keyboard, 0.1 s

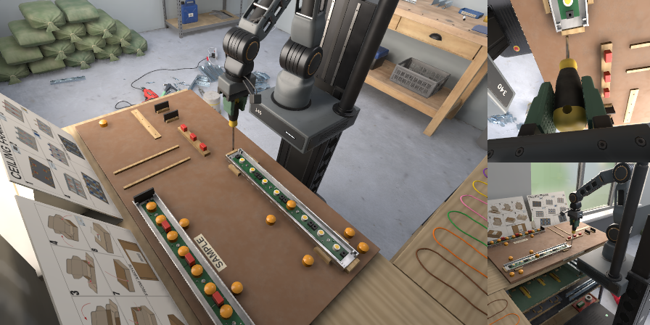R 15 487 718, -3 100 4, -77 0 -64, 32. Base. Camera 680, 6 71 70, 100 -9 0

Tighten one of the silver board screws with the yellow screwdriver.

> d3 s3 k1 l1 x2
